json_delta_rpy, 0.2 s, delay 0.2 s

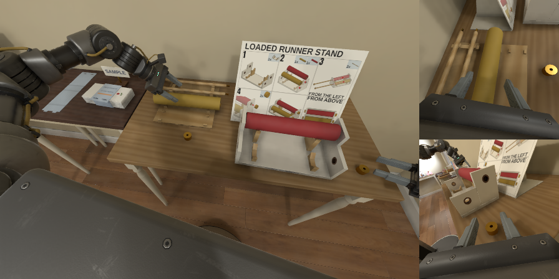R 516 -426 51, 34 89 -29, 93 -36 0, 48. L 614 329 89, 32 -58 -75, -95 -15 -29, 69. Base. Camera 120 23 526, 56 18 -81, 31 -95 0

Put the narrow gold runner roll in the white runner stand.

{}
